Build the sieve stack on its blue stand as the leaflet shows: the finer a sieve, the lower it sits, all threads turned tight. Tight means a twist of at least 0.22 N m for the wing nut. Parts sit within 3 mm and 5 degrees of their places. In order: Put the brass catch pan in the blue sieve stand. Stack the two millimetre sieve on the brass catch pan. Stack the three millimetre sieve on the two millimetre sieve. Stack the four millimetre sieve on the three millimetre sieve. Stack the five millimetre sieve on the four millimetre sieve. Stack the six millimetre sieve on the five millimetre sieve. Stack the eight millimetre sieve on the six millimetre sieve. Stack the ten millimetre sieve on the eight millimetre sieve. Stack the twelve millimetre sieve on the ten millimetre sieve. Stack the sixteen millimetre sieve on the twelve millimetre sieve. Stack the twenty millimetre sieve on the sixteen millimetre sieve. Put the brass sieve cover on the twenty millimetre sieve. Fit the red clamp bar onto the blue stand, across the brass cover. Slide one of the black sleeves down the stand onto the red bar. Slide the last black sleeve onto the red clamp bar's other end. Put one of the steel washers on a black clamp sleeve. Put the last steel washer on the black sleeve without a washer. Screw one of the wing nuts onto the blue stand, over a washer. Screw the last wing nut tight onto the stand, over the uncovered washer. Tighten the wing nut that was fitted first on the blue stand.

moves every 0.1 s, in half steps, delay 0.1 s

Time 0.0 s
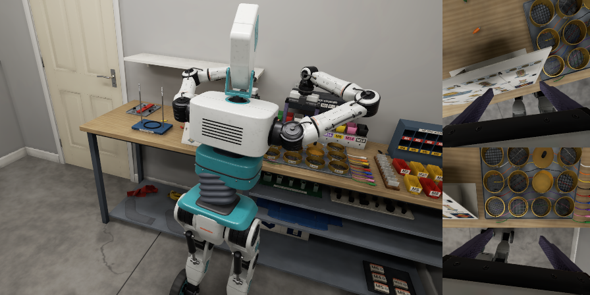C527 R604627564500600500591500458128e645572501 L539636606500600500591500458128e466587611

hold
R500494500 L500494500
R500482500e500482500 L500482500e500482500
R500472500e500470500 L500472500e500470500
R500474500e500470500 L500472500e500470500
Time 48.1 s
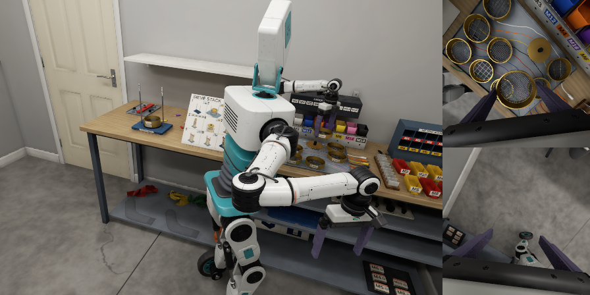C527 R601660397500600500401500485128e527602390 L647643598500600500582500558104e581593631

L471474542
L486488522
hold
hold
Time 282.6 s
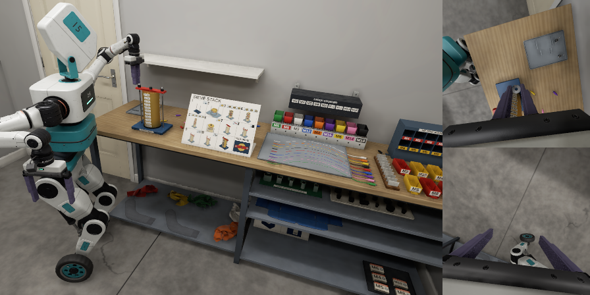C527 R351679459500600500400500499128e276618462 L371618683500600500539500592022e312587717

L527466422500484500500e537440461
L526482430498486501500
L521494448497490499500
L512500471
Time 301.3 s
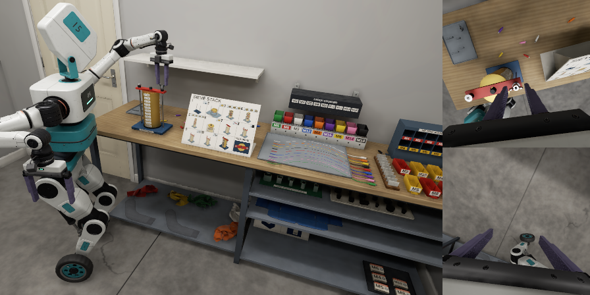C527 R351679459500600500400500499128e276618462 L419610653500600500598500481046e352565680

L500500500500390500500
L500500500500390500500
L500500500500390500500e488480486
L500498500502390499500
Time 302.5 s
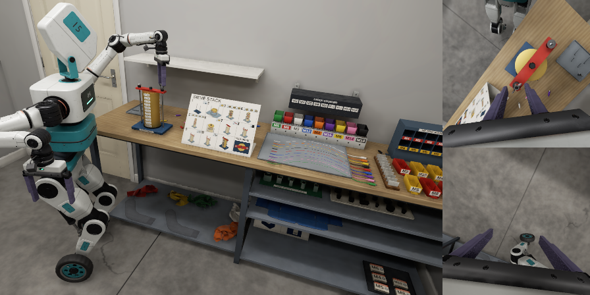C527 R351679459500600500400500499128e276618462 L418610653500600500441500580046e349560676

L499500498500390500500e501504502
L500500500500388500500
L501500502500388500500e502502503
L500500500500390500500
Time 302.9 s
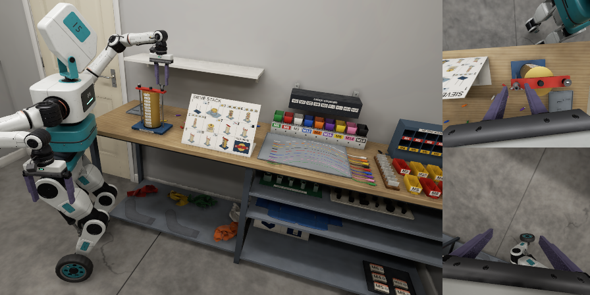C527 R351679459500600500400500499128e276619462 L418610653500600500400500510046e349559675

L498502501501390502500
L499500498501404502460
L502502499500432500460
L501504502500462500460
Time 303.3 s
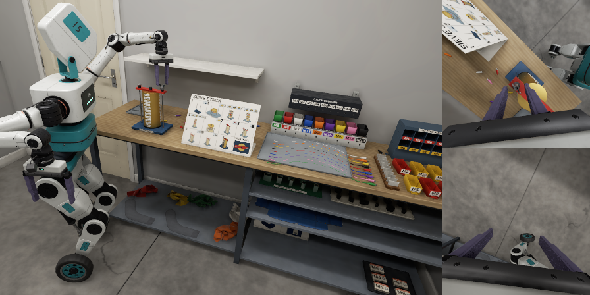C527 R351679459500600500400500499128e276618462 L418610653500600500427500432046e348558674

L498504501500484500500
L499502498500496500462
L500500500
hold
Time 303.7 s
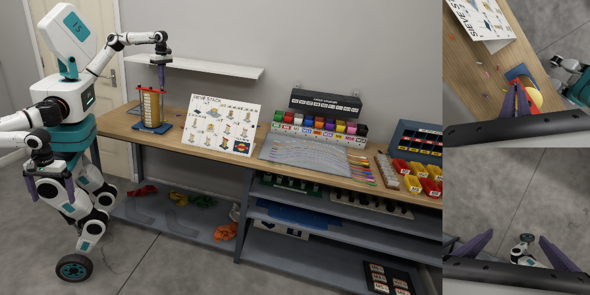C527 R351679459500600500400500499128e276618462 L418611653500600500436500423003e348558674

hold
hold
L500500500500546500500
L500500500500592500500
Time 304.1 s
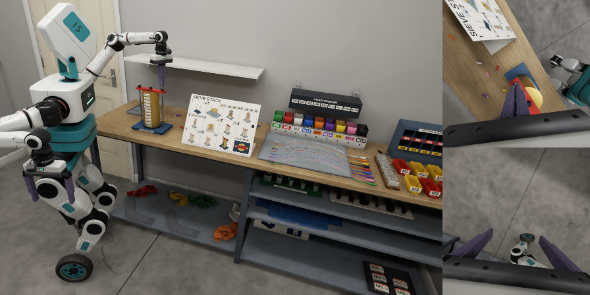C527 R351679459500600500400500499128e276618462 L418611653500600500432500426003e348558674

L500500500500610500500
L500500500500610500500
L501500502500610500500
L501500502500610500500e508512512
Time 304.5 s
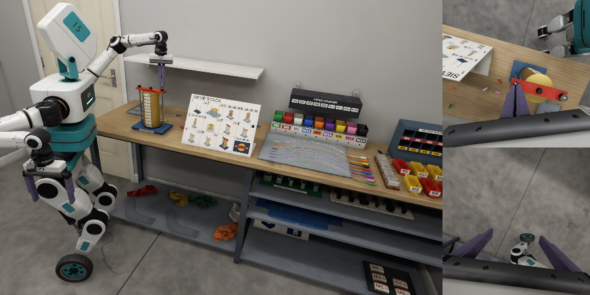C527 R351679459500600500400500499128e276618462 L418611653500600500400500499003e350561677

L503500501499610498500
L503500501499612498500
L503500501500612500500
L503500501498610501500
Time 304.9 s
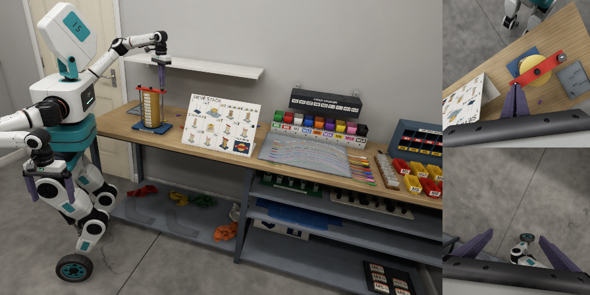C527 R351679459500600500400500499128e276618462 L418611653500600500432500573003e352565680

L503498501498610501500e506512506
L503498501497610499500
L503498501499610498500
L503498501500612500500
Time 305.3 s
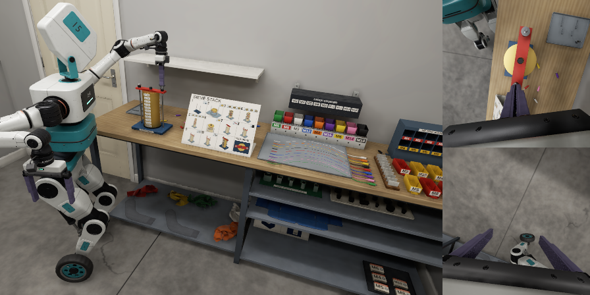C527 R351679459500600500400500499128e276618462 L418611653500600500508500600003e354568682

L502498499500612500500e506508501
L502498499499610498500e497498499
L502498499499610498500
L502498499500612500500e502500499
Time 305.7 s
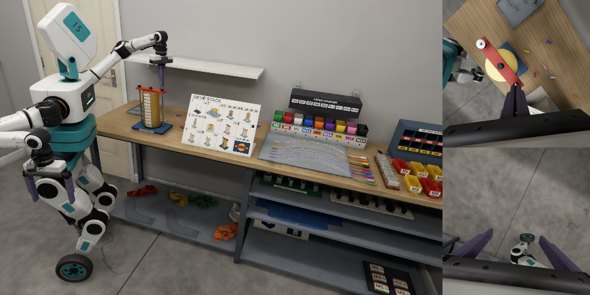C527 R351679459500600500400500499128e276618462 L418611653500600500579500561003e355570683

L502498499500612500500e499496498
L502498499500610500500e500498500
L502498499498610501500e498496497
L502498499498612501500
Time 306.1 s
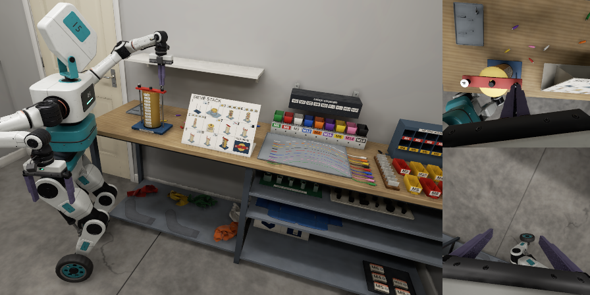C527 R351679459500600500400500499128e276618462 L418611653500600501598500483003e355570683

L502498499499612498500e500500500
L502498499499610498500e498498501
L502498499500610500500
L502498499500612500500
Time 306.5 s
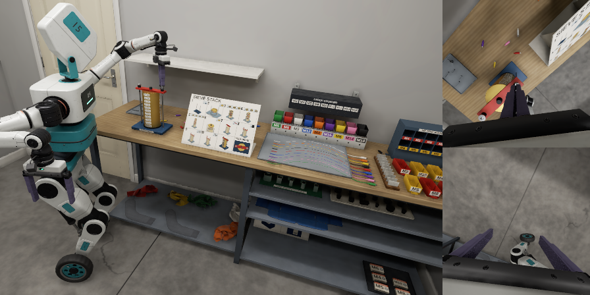C527 R351679459500600500400500499128e276618462 L418611653500600500544500410003e355571683

L502498499500612500500e507510503
L500498500498606501540
L500498500500580500540
L500498500500550500540
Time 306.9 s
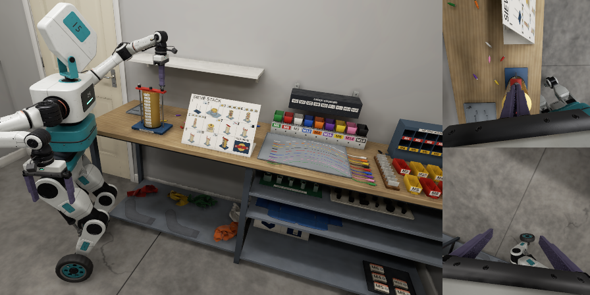C527 R351679459500600500400500499128e276618462 L418611653500600500477500403003e356573684

L500498500500524500538
hold
hold
hold
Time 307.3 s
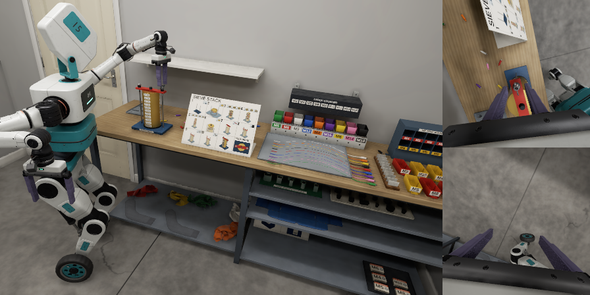C527 R351679459500600500400500499128e276618462 L419610653500600500462500408046e357573684

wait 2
L500500500500454500500
L500500500500408500500e492486496
L499500498500390500500
L499500498500390500500e485472488
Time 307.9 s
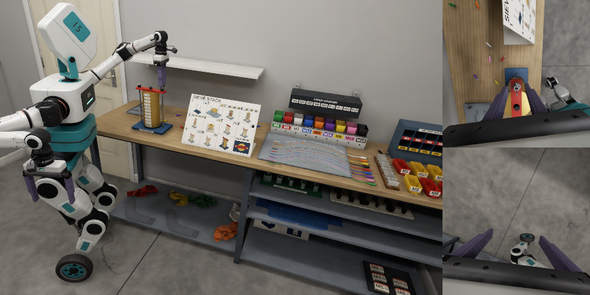C527 R351679459500600500400500499128e276618462 L419611653500600500495500400046e356572684

L500500500500390500500
L500498500500388500500e487478487
L500500500500388500500
L500500500500390500500
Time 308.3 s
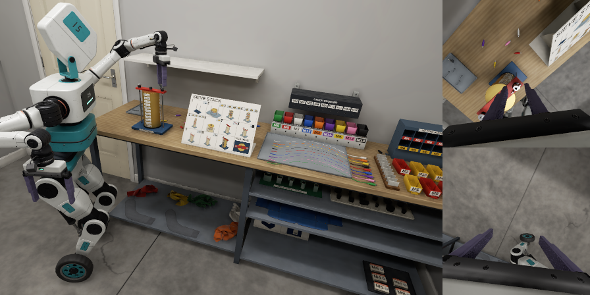C527 R351679459500600500400500499128e276618462 L418611653500600500570500429046e353567682

L500500500500390500500e490484492
L500500500499390498500
L500500500499390498500
L500500500500390500500
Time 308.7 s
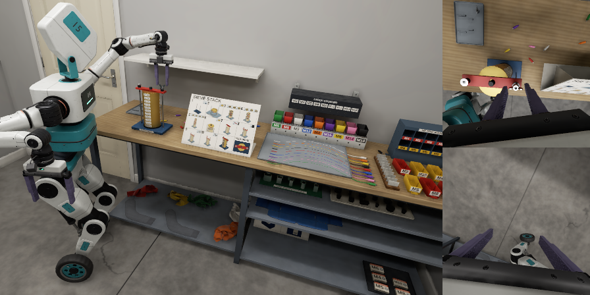C527 R351679459500600500400500499128e276618462 L418611653500600500600500504046e351564680

L500500500500390500500
L500500500500390500500
L500500500500390500500e491484482
L500498500500388500500
